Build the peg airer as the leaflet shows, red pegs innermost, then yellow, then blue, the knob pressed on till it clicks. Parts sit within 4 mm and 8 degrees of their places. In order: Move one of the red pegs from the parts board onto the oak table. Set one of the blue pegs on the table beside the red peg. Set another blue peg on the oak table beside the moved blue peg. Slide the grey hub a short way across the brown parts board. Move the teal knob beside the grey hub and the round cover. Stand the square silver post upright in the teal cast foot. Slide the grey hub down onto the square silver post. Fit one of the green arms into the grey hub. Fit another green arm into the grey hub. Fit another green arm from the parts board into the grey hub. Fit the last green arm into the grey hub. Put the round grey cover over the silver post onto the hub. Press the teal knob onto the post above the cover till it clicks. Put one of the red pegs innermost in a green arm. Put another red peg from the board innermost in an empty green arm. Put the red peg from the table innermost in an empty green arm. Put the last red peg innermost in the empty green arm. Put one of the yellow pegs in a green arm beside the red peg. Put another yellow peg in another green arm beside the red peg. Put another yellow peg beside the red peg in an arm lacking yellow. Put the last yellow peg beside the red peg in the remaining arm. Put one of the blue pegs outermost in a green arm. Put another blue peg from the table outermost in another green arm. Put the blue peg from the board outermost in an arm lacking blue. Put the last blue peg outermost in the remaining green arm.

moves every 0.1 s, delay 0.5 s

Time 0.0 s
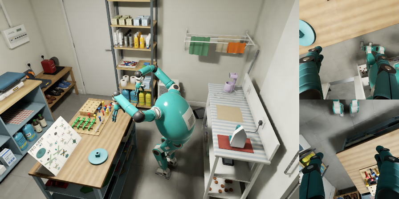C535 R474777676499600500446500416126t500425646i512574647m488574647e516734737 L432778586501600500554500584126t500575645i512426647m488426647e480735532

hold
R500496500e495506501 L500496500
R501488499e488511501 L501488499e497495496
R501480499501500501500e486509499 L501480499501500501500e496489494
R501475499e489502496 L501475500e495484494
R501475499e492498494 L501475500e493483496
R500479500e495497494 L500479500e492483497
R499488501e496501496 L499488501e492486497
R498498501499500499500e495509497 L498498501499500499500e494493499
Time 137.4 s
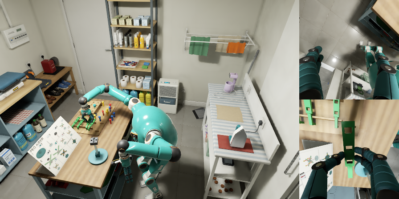C535 R361787579500600500600500497020t500482645i512519646m488519646e397739644 L464764434501600500466500594126t500575645i512426647m488426647e536726435

R525476461499495500500
R521492467499496500500
R514517479
R507526490500499500500
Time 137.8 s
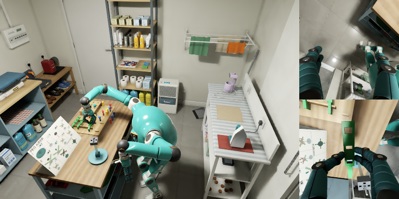C535 R372776563500600500600500503020t500482645i512519646m488519646e394733632 L464764434501600500466500594126t500575645i512426647m488426647e536726435

R502515497
hold
hold
hold
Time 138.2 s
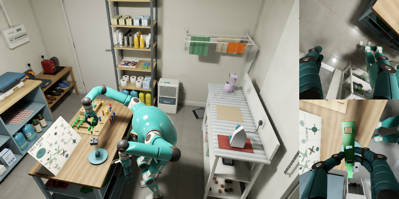C535 R382767547500600499599500510020t500482645i512519646m488519646e393728619 L464764434501600500466500594126t500575645i512426647m488426647e536726435

hold
hold
hold
R500503500500500499500
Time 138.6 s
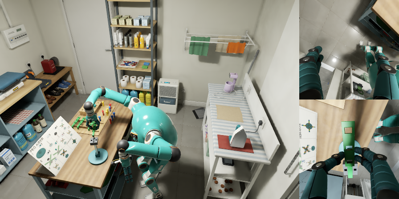C535 R384774544500600499599500511020t500482645i512519646m488519646e392730617 L464764434501600500466500594126t500575645i512426647m488426647e536726435

R500505500
R500506500t500514495
R500506500
R500506500
R500505500
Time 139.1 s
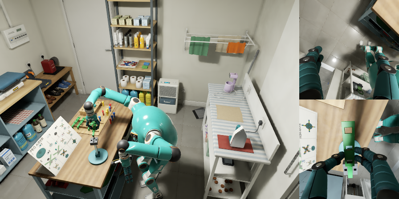C535 R384774544500600499599500511020t500482645i512519646m488519646e392730617 L464764434501600500466500594126t500575645i512426647m488426647e536726435

R500504500
hold
R500501500i500490497
hold
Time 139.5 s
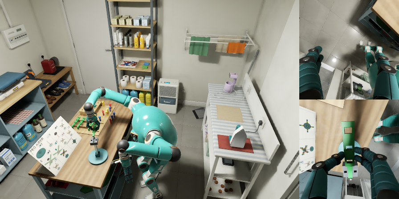C535 R384777544501600499599499511020t500482645i512519646m488519646e392731618 L464764434501600500466500594126t500575645i512426647m488426647e536726435

hold
hold
hold
R500506500499499500500
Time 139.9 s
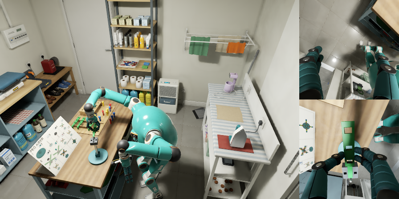C535 R384778544501600499599499511020t500482645i512519646m488519646e391732618 L464764434501600500466500594126t500575645i512426647m488426647e536726435

R500512500
R500513501
R500509501
R500505500
hold
Rt500513495
hold
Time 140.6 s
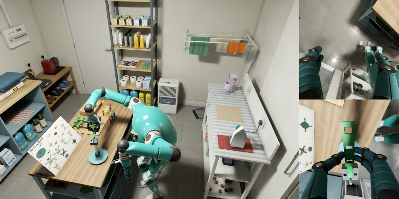C535 R384781544501600499599500512020t500482645i512519646m488519646e391733618 L464764434501600500466500594126t500575645i512426647m488426647e536726435

hold
Rt500507498i500495499m500494499
Rt500501500i500499500m500499500
Rt500498500i500501500m500501500
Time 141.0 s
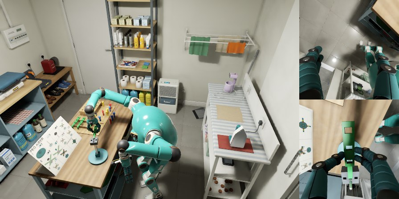C535 R384783544501600498599500512020t500482645i512519646m488519646e390734619 L464764434501600500466500594126t500575645i512426647m488426647e536726435

Rt500497500i500503500m500503500
Rt500497500i500504500m500504500
Rt500494500i500506500m500506500
Ri500504500
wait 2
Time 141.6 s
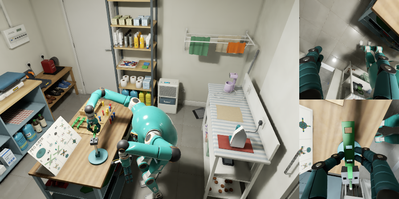C535 R384783544501600498599500512022t500480646i512520647m488520647e390735619 L464764434501600500466500594126t500575645i512426647m488426647e536726435

Rt500499500
hold
hold
R500499500
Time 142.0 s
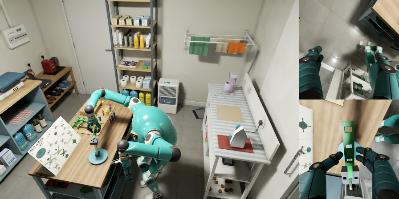C535 R384783544501600498599500512033t500475646i512525647m488525647e390735619 L464764434501600500466500594126t500575645i512426647m488426647e536726435

hold
R499488500
R499468500
R496457504
R490462513501501499500e508484506
R481480523501503499500
R475503531500504500500
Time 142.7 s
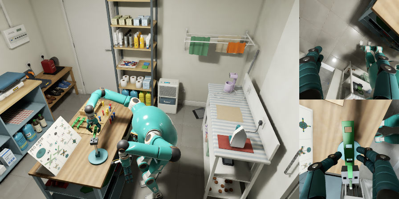C535 R384783544501600498599500512036t500473646i512526647m488526647e390734619 L464764434501600500466500594126t500575645i512426647m488426647e536726435

R472521535500504500500
R471525535500504500500
R472525535501504501500
R472525535501504501500
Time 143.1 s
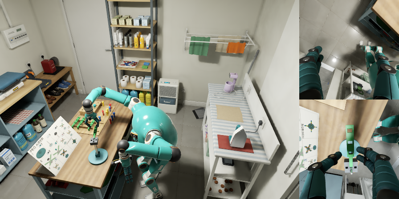C535 R382768547501600499599499512036t500473646i512526647m488526647e393729619 L465764434501600500466500594126t500575645i512426647m488426647e536726435

R472525535500504500500
R471525535500504500500
R471525536501504500500
R472525535501504501500e505508516
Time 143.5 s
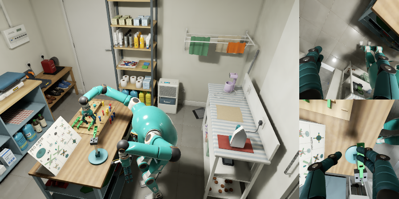C535 R370774561501600498600499506036t500473646i512526647m488526647e394733630 L464764434501600500466500594126t500575645i512426647m488426647e536726435

R472525534500505501500
R472525535500505501500
R472525535500504500500
R472525535500504500500
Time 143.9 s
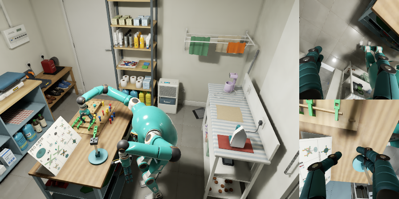C535 R358784576501600499600499500036t500473646i512526647m488526647e395739640 L464764434501600500466500594126t500575645i512426647m488426647e536726435

R472525535500504501500
R472525535501504501500
R472524535501504501500
R472525534500504500500
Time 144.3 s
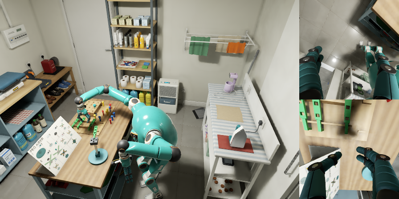C535 R346795591501600499600499493036t500473646i512526647m488526647e397743646 L464764434501600500466500594126t500575645i512426647m488426647e536726435

R472524534500504501500
R474523532501504501500
R481517524501503501500
R491509511
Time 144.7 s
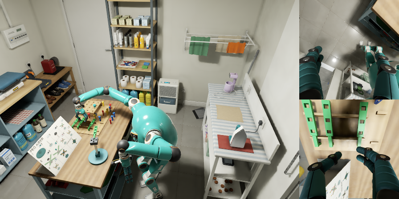C535 R334806607501600499599499487036t500473646i512526647m488526647e396748648 L464764434501600500466500594126t500575645i512426647m488426647e536726435

hold
hold
R500499500
hold
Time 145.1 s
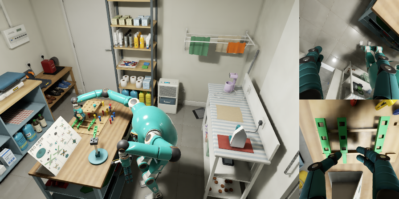C535 R323816622501600500598499481036t500473646i512526647m488526647e393755645 L464764434501600500466500594126t500575645i512426647m488426647e536726435

hold
hold
R500512500500501500500
R499524500
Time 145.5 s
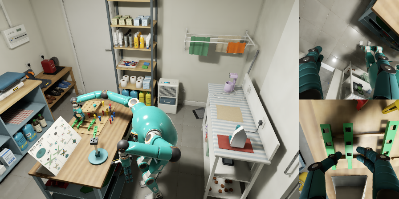C535 R320819625500600500598500480036t500473646i512526647m488526647e392757643 L464764434501600500466500594126t500575645i512426647m488426647e536726435

R499525500
R500517500
R500509500
hold
hold
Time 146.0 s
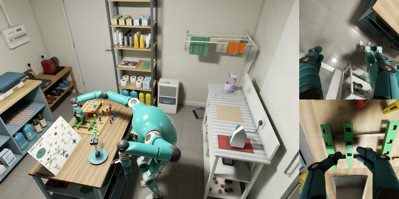C535 R320820625500600500598500479036t500473646i512526647m488526647e392757643 L464764434501600500466500594126t500575645i512426647m488426647e536725435

hold
hold
Rt500505500i500494500m500494500
hold
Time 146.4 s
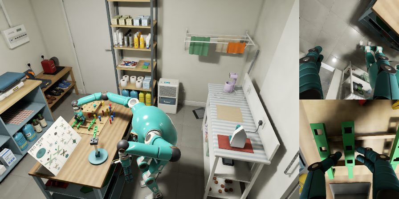C535 R320828625500600500598500479036t500473646i512526647m488526647e392761643 L464764434501600500466500594126t500575645i512426647m488426647e536726435

Rt500505500
Rt500505500i500494500m500494500
Rt500505500m500495500
Rt500506498i500495498m500495498
Rt500512495i500491496m500491496
Rt500515494i500489496m500489496
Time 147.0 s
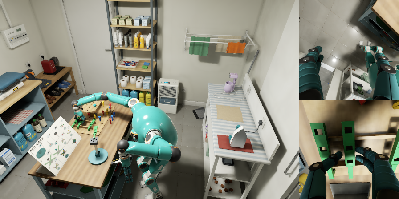C535 R320828625500600500598500479029t500476646i512522647m488523647e392761643 L464764434501600500466500594126t500575645i512426647m488426647e536726435

R500488500t500513495i500490497m500490497
R500467500t500514494i500489496m500489496
R502452494500497500500e502476499
R507452484500492500500e502475499
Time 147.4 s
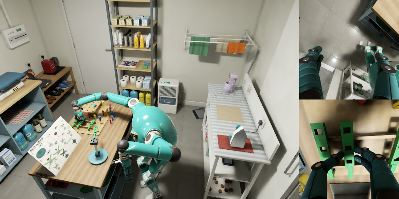C535 R320828625500600500598500479022t500480646i512518647m488519647e392761643 L464764434501600500466500594126t500575645i512426647m488426647e536726435

R512460472500486499500e503480498
R516472463500481499500e501486497
R517477456500478500500
R519481454500477500500
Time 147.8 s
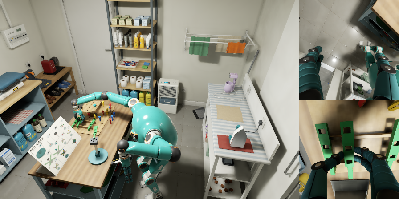C535 R320822625500600500598500479020t500481645i512518646m488518646e392758643 L464764434501600500466500594126t500575645i512426647m488426647e536726435

R519479454499477499500
R519480454499476499500
R519480454500476499500
R519480454500476500500
